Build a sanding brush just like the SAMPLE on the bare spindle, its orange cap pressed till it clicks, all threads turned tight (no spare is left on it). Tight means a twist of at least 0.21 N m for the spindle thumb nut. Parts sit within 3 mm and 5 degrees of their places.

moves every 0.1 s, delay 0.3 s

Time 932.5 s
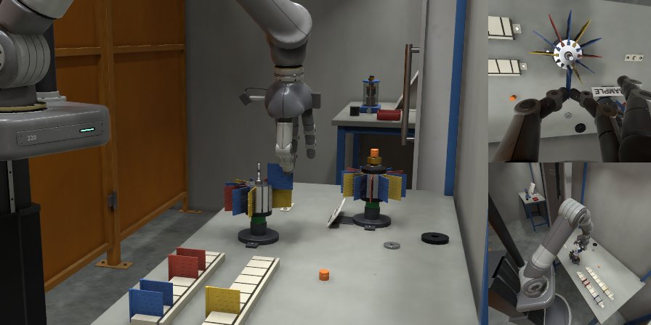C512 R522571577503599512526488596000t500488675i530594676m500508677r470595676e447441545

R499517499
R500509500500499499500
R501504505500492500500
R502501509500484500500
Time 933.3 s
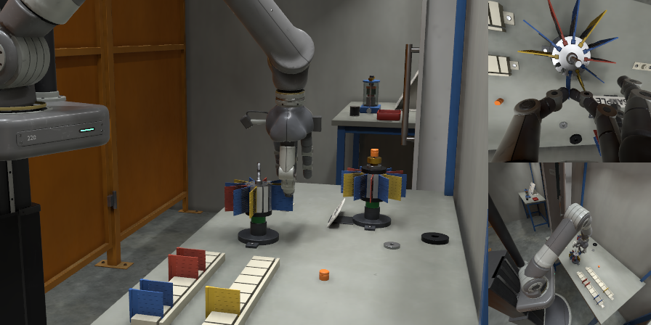C512 R523583578501599512514488598000t500488675i530594676m500508677r470595676e454448544

R499501511500482500500
R498500510500484500500t500513494m500480490
R499499504500493500500t500504498m500493497
R500499499500503500500t500499500m500501500
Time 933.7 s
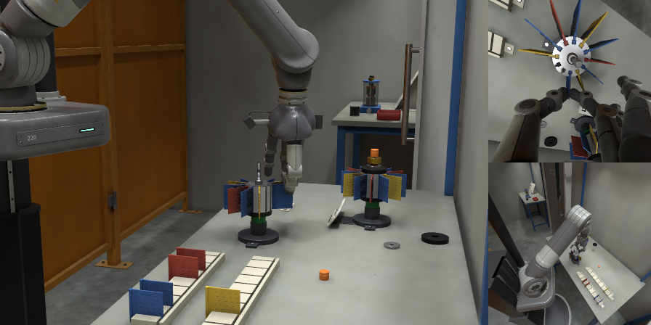C512 R523583583498599512484488598000t500488675i530594676m500508677r470595676e456450544

R501499497500505500500t500498500m500502500
Rt500497500m500503500
Rt500496500m500503500
Rt500495500i500514492m500506500r500515492
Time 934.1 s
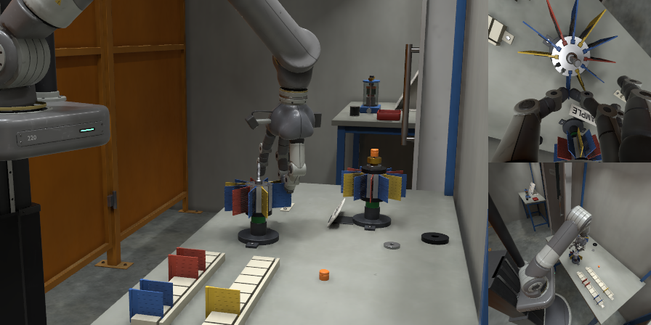C512 R522583586496599511473488596000t500487675i530594676m500509678r470595676e457451544

Rt500498500i500520489r500517491
R499494500t500498500i500520488m500504500r500520487
R499482500500501500500i500516489r500515489
R496474495500502500500i500511492r500512490
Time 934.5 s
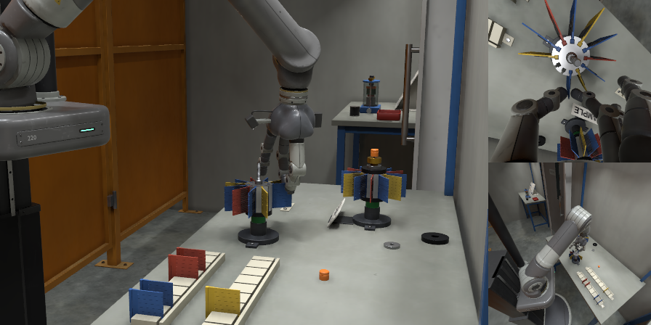C512 R523583585496599511475488596007t500483675i530597675m500513678r470598675e457451544

R490473486500504500500i500507494m500501500r500508494e479480497
R483479476501506500500t500499501e475479494
R476487467501507500500i500502498r500502499e473480488
R472494461500508500500
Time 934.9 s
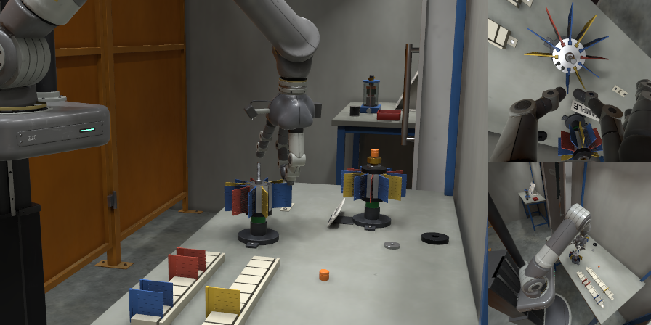C512 R522576585497599511476488596012t500481675i530621660m500517678r470620661e453447543

R471499458500509501500
R471502459500508501500r500501499
R471503459500508500500r500502498
R470504459500508500500
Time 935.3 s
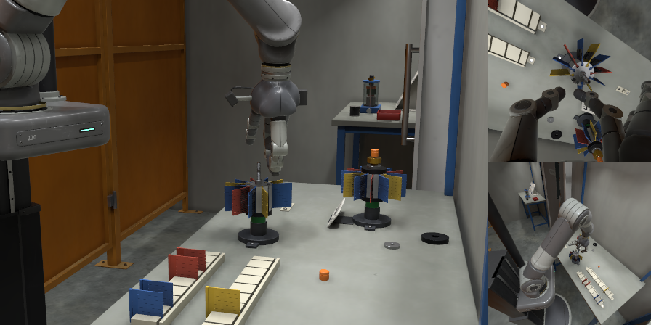C512 R512570571499599512487488598014t500480676i530624657m500518678r470624658e441437539

R470505458500508501500
R471507459500508501500
R472511460500508501500r500503497
R473516462500508500500
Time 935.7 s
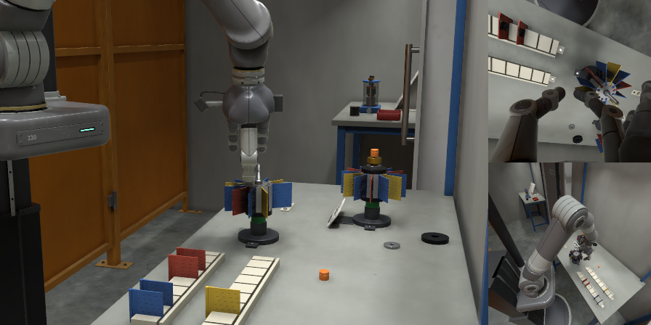C512 R499571552501599513500487599014t500480676i530624657m500518678r470623659e430432533

R474522464500508500500
R478528469500508500500
R485533478500508500500
R490533487499507500500
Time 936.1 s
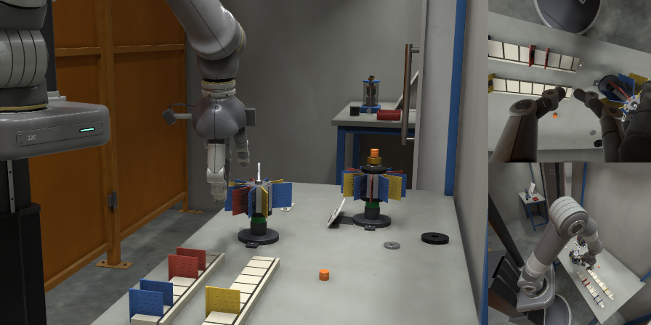C512 R487576534502599513512487598014t500480676i530624657m500518678r470623659e423431528

R495525494499504500500
R499515498499502500500
R500506500
hold
